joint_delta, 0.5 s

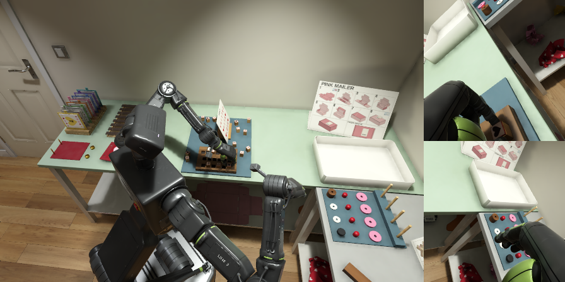R joints 32 83 10 125 87 -97 34, 360 -375 291, 0 0 -100, 100 0 0, 96, tips 15 -12 123, 21 106 124, 4 106 125, -13 107 122, -28 104 102. L joints 105 28 -123 115 49 -36 68, 441 10 54, 2 -3 -100, -71 70 -4, 6, tips 15 -33 124, 15 -63 125, 7 -45 63, -10 -43 56, -22 -41 51. Torso joints 347. Base. Camera -138 -607 1107, 42 55 -72, 78 -62 -2

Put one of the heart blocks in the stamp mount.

L500500500500501501499503t500504500i500497500m500500500r500500500l501500500 B500500500
